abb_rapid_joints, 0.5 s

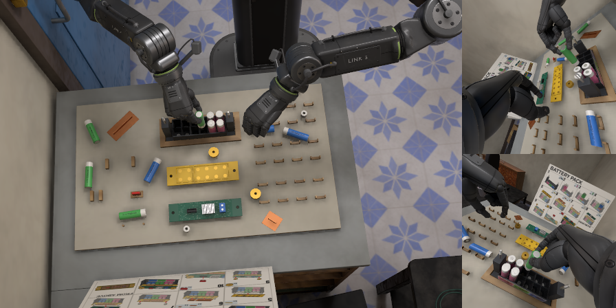R joints 2 51 -11 133 41 -69 48, 436 -210 139, 4 34 -94, 100 -1 4, 6, tips 14 27 105, 13 53 105, 5 38 52, -9 36 47, -18 35 43. L joints 71 25 -90 108 39 -48 37, 482 -79 141, 19 -11 -98, -52 83 -20, 11, tips 13 -23 105, 13 -56 106, 5 -37 62, -8 -34 55, -18 -33 50. Torso joints 810. Base. Camera 960 -101 1364, -32 -3 -95, 7 100 -6
T_ROB_R: MoveAbsJ [1.6,51.4,-11.1,133.3,41.3,-68.5,48.3], vmax, fine, tool0;
T_ROB_R: g_MoveTo 5.7;
T_ROB_R: Set_thumb [14.0,27.4,104.8];
T_ROB_R: Set_index [12.7,53.5,105.3];
T_ROB_R: Set_middle [5.4,38.0,52.2];
T_ROB_R: Set_ring [-8.5,35.8,46.7];
T_ROB_R: Set_little [-18.3,35.3,42.8];
T_ROB_L: MoveAbsJ [71.0,25.1,-89.7,108.0,39.4,-48.3,36.6], vmax, fine, tool0;
T_ROB_L: g_MoveTo 11.0;
T_ROB_L: Set_thumb [12.5,-22.8,104.8];
T_ROB_L: Set_index [13.0,-56.1,105.7];
T_ROB_L: Set_middle [5.4,-36.6,62.0];
T_ROB_L: Set_ring [-8.0,-34.1,55.5];
T_ROB_L: Set_little [-17.7,-33.0,50.2];
Set_torso [810.4];
Set_base [0.0,0.0,0.0];

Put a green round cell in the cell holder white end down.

T_ROB_R: MoveAbsJ [-1.4,49.9,-12.8,130.5,37.8,-64.0,46.7], vmax, fine, tool0;
T_ROB_R: g_MoveTo 0.0;
T_ROB_R: Set_thumb [13.1,35.4,101.8];
T_ROB_R: Set_index [13.7,44.5,102.3];
T_ROB_R: Set_middle [5.4,38.0,53.1];
T_ROB_R: Set_ring [-8.5,35.6,46.7];
T_ROB_R: Set_little [-17.8,34.5,43.5];
T_ROB_L: g_MoveTo 11.2;
T_ROB_L: Set_thumb [12.4,-22.7,104.8];
T_ROB_L: Set_index [12.9,-56.0,105.7];
T_ROB_L: Set_middle [5.4,-36.5,62.0];
T_ROB_L: Set_ring [-8.0,-34.2,55.6];
T_ROB_L: Set_little [-17.5,-33.0,50.2];
Set_base [0.0,-0.1,0.0];
